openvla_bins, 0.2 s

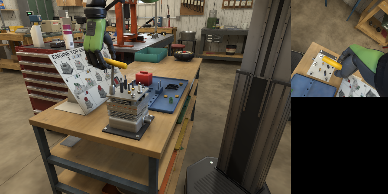R -120 -122 616, 27 53 81, -39 83 -41, 26, tips 15 26 125, 21 67 126, 4 67 126, -12 67 121. Base. Camera 1240, -1 -91 -42

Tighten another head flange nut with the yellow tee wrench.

129 129 129 121 120 139 70 128 128 128 128 128 128 128 128 128 128 128 128 128 128 128
